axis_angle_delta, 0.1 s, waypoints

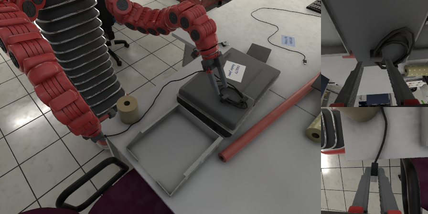R 563 -260 41, -22 18 -96, 95 -17 -25, 14. L 788 186 183, 59 2 -81, -4 100 0, 46. Camera 981 -352 730, -42 43 -80, 69 72 2

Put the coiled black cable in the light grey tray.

right position: 0.0 0.0 -0.4; rotation: 0.27 -0.96 -0.04 0.2; gripper: 0.0
left position: 0.0 0.0 -0.4; rotation: 0.85 0.48 -0.22 0.4; gripper: 4.5
